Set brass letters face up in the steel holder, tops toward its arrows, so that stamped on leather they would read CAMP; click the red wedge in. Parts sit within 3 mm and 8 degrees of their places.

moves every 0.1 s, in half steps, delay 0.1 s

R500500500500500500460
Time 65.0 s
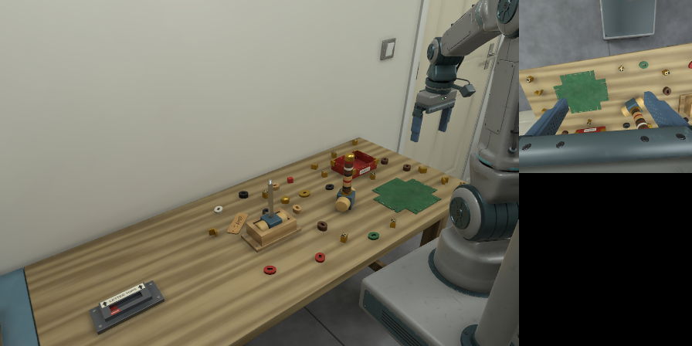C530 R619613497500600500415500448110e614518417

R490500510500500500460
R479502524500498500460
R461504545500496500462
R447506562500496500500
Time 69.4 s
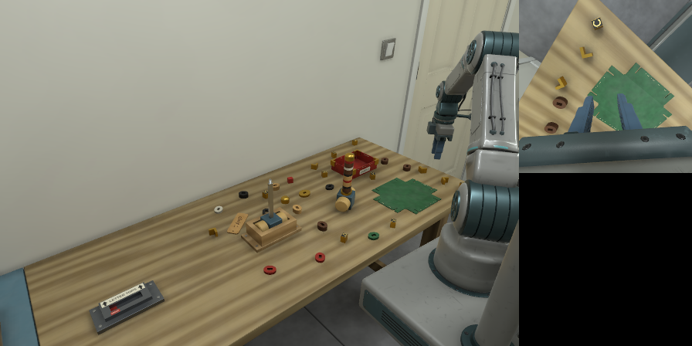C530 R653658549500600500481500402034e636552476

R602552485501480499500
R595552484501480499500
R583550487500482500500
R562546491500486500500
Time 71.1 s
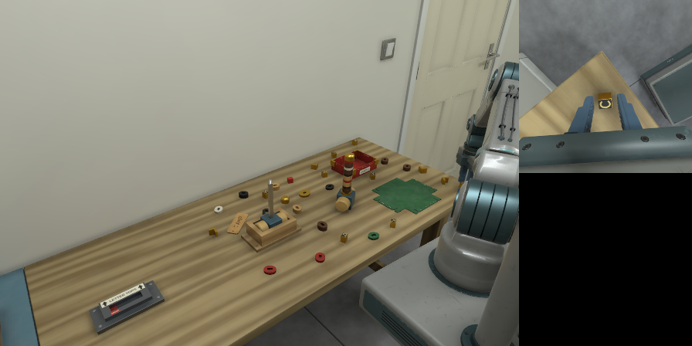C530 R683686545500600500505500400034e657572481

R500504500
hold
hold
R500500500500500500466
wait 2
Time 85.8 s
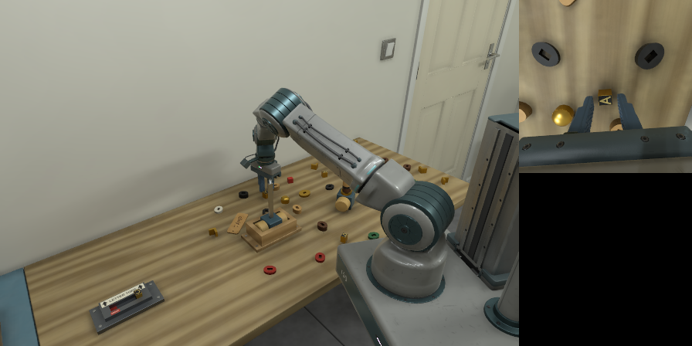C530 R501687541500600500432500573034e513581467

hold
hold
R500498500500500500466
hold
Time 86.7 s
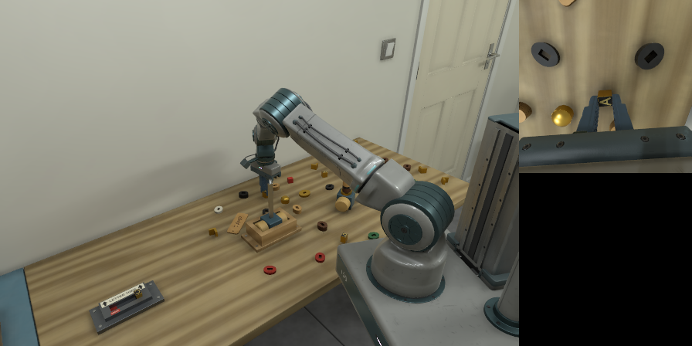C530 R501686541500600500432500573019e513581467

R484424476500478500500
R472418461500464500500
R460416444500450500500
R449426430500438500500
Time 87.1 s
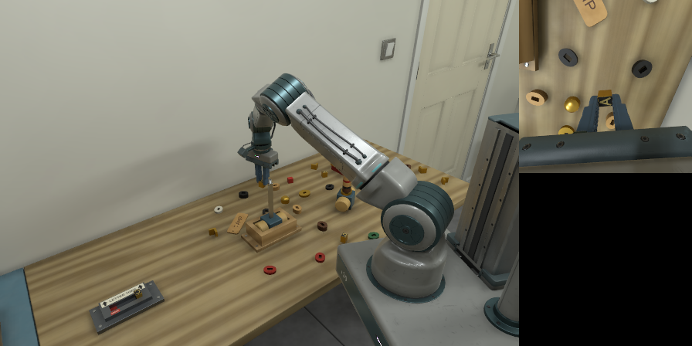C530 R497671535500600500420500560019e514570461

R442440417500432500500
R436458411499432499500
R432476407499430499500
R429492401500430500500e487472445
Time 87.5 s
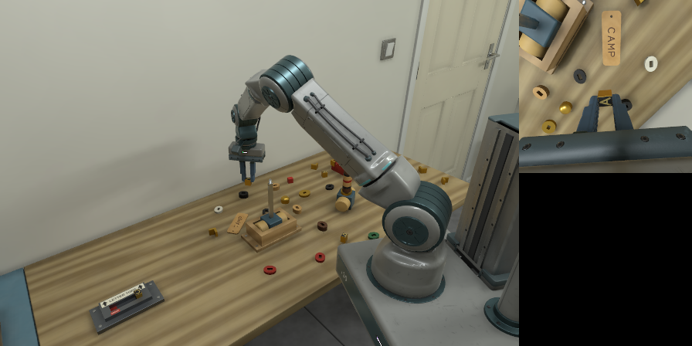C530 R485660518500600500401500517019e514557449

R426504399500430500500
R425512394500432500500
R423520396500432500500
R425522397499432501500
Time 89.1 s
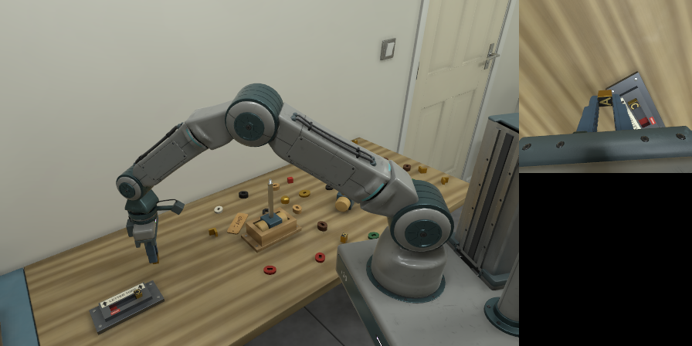C530 R426668438500600500517500401019e498562418

R446524424499448501500
R459526442501462501500
R472528461501474501500
R483524477500484500500
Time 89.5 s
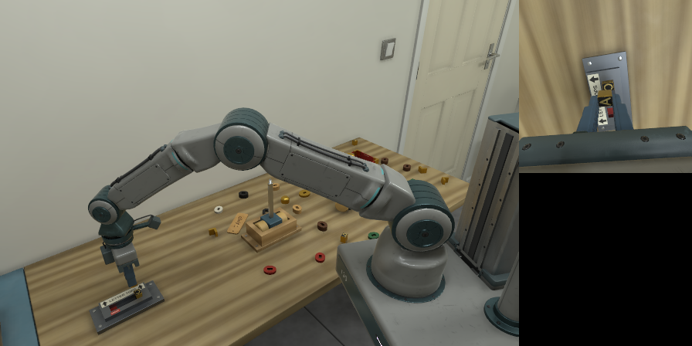C530 R415673422500600500552500414019e492572413

R493512493
R499502499
hold
hold
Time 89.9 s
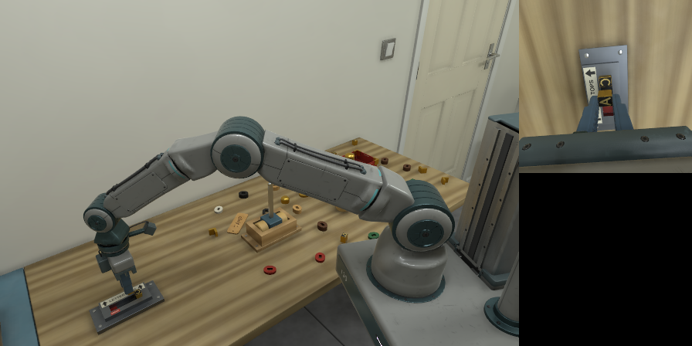C530 R413676419500600500558500418019e490576412

R501506499
R501512499
R501522499
R501526499
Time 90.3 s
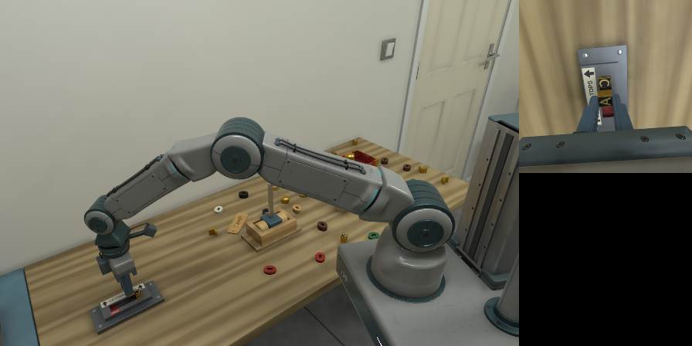C530 R413678419500600500558500418019e490576412

R501528499
R500524500
R500518500
R501514501
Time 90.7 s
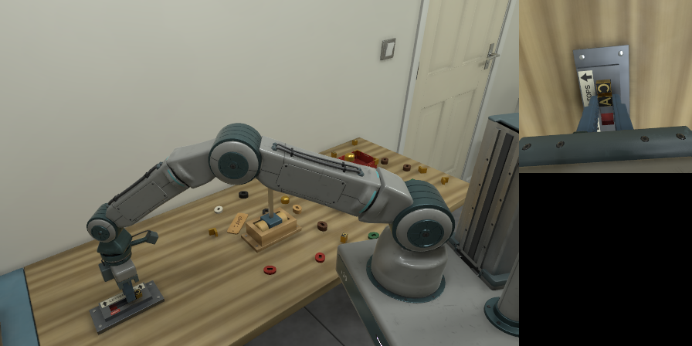C530 R413683418500600500558500418019e488579412

R503510503
R503506503
R501504501
hold
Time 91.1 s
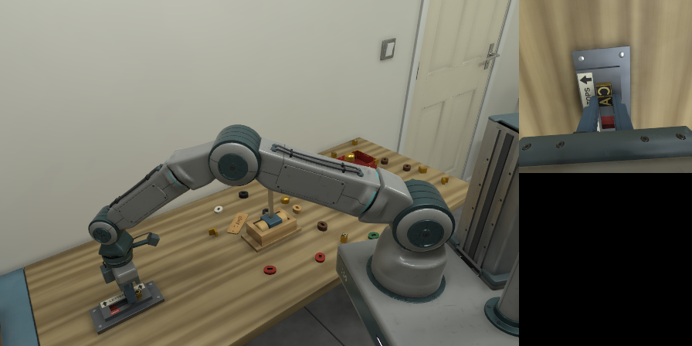C530 R413685419500600500558500418019e488580412

hold
R500504500500500500515
hold
hold
R500500500
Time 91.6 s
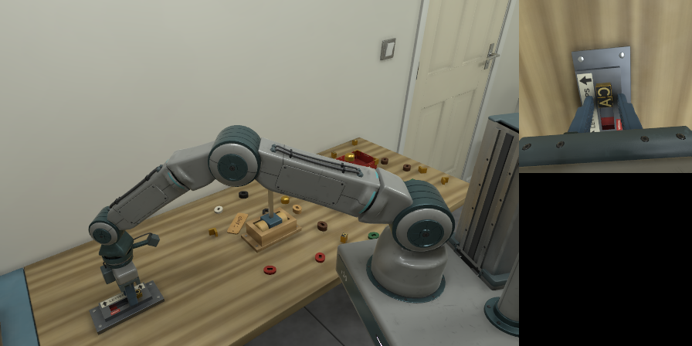C530 R413685419500600500558500418034e488581412

R501488501
R500466503
R500438511500504500500
R500418525500508500500
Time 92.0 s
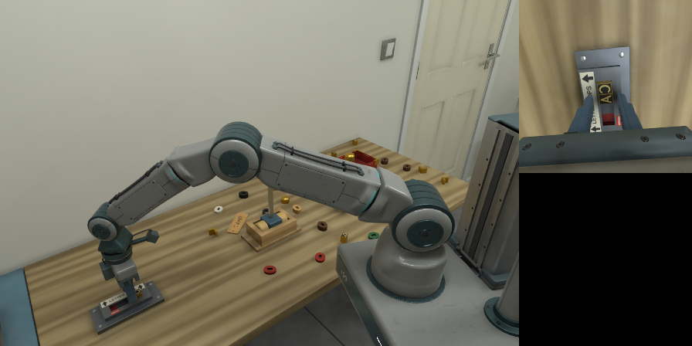C530 R413681419500600500558500418034e489579412

R500404540499514501500
R500396551499516504500
R499396555497518506500
R499402552496516507500
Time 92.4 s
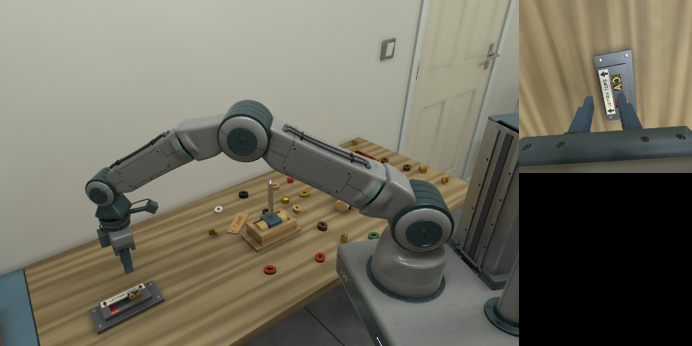C530 R413664426499600499551500414034e493569415

R497414548496516507500
R497422542496514507500
R497422545496514507500
R497412551496516507500
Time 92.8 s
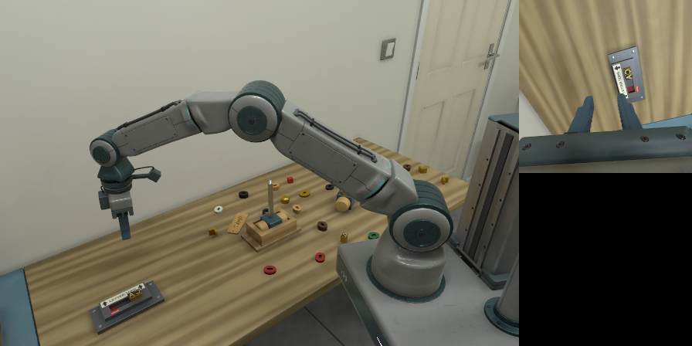C530 R412644437493600497540500408034e499561420

R499404561499520507500
R497404568499522507500
R497420571497524508500
R496444575497524508500
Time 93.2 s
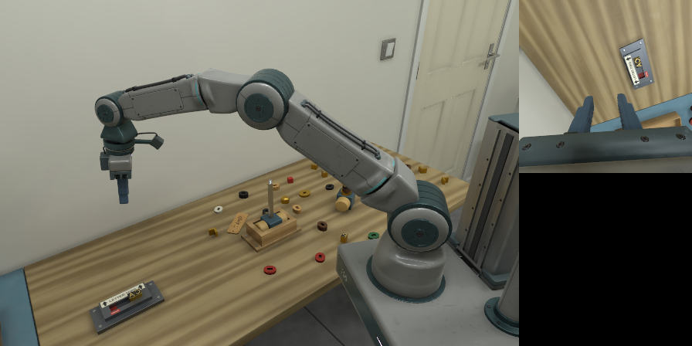C530 R412625449487599496526500403034e503557425

R496476566499522507500
R497506551500518503500
R497518531500510500500
R500512514500504500500
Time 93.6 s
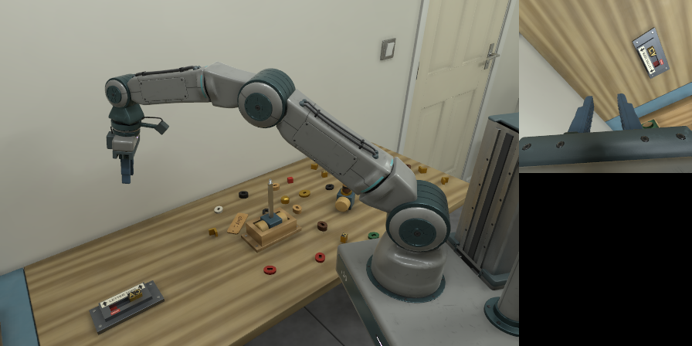C530 R411621462483598498512500401034e504558430

hold
hold
hold
hold
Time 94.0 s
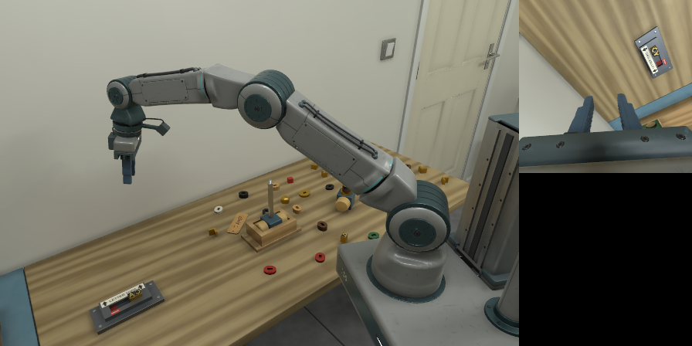C530 R411622463482598498511500401034e503559431

hold
B495500497
B487500492
B477500485
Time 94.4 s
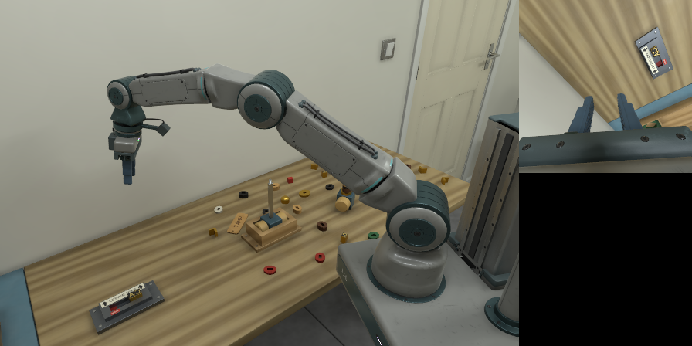C530 R412622463483598498511500401034e504559431

B467501479
R503500503 B458501473
B450501469
B443502466
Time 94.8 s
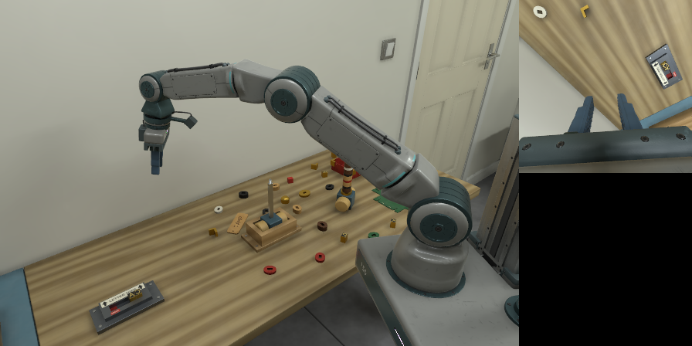C530 R430622477483598499505500400034e517559438

B437502462
R501498501 B432503459
R501498501 B428503458
B426503456
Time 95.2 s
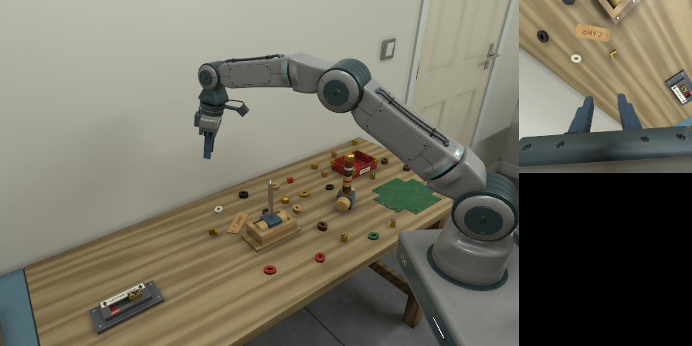C530 R465622498483598501494500400034e545559449

B426503457
B427503456
B429503457
B432503459
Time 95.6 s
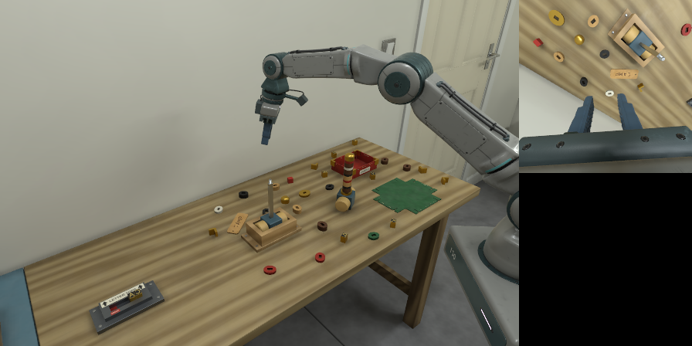C530 R507622518483598503481500402034e581559459

B436502463
B442502466
B449502470
B457501474
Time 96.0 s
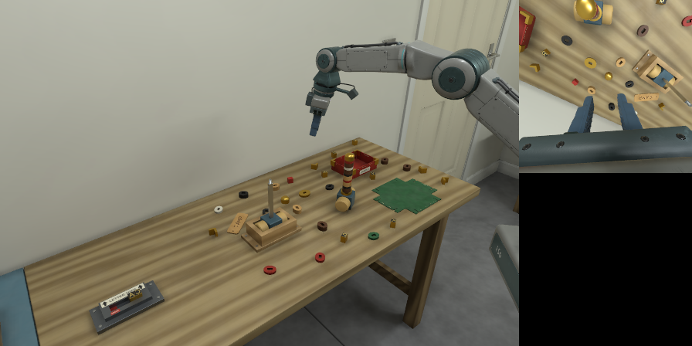C530 R545622530483598505471500404034e613559464

B466501481
R497500497 B476501487
R494502497 B486501490
B495500495
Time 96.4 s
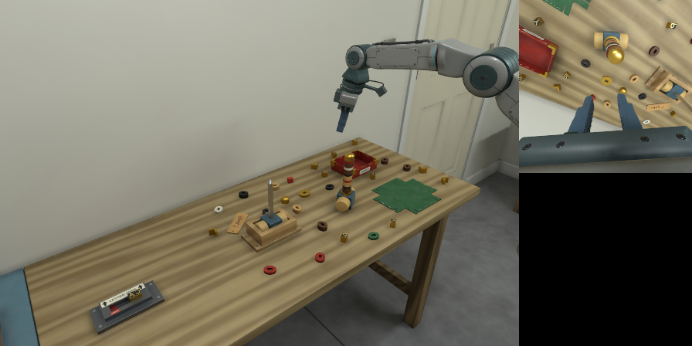C530 R563622534483598506466500406034e631559465

B506500491
B518500479
R500500503 B530499463
R501502504 B541498448
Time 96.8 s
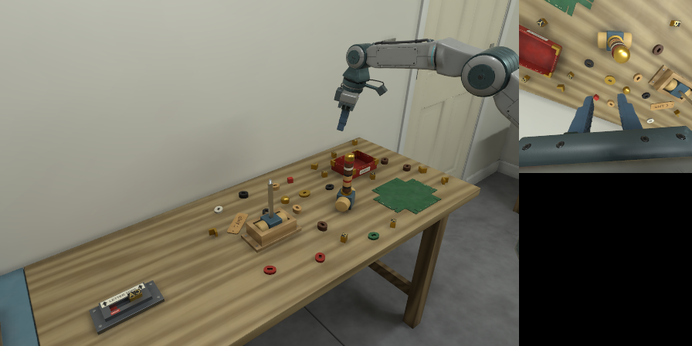C530 R564622539483598506463500407034e631559466

B550497437
R500502503 B557496431
R499502501 B563496424
B568495420
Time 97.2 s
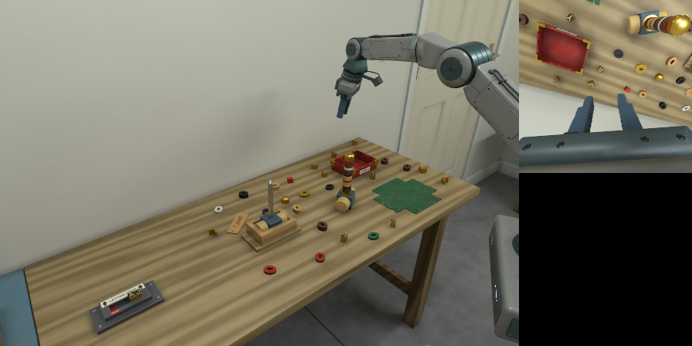C530 R571622568485598509447500415034e624559483

R501500501 B570494417
B570494416
R503500503500502500500 B568494420
B565495426
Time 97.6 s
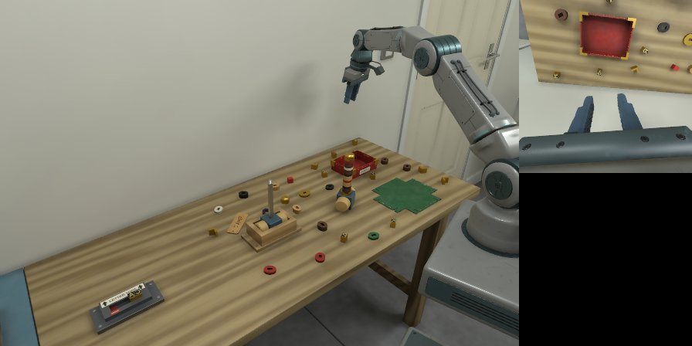C530 R586622604488598512429500429034e618559509

B559495432
B551496442
R500498497 B542497452
B532498466
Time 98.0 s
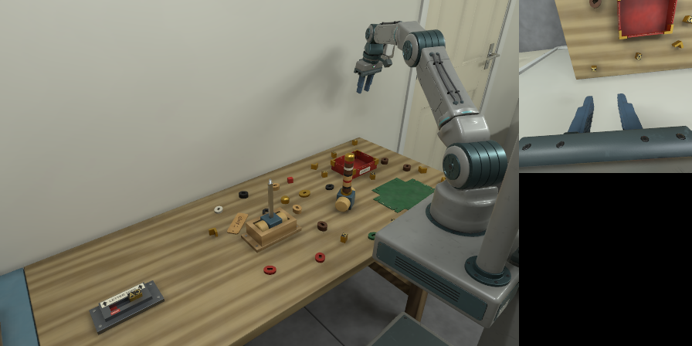C530 R605623631490598514416500445034e618559533

R497498497500498500500 B521499479
R497498497 B510499491
R497498497
hold
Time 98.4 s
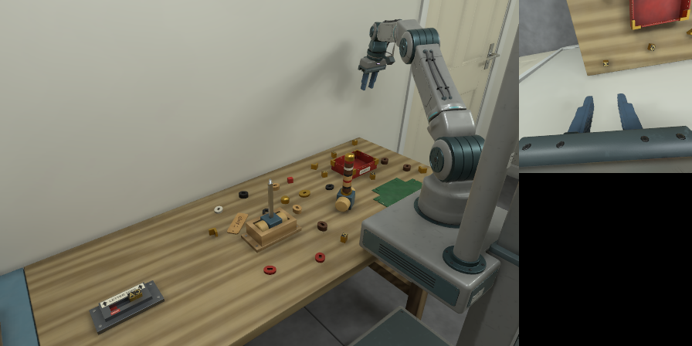C530 R609622638491599515414500449034e618560542

hold
hold
hold
hold
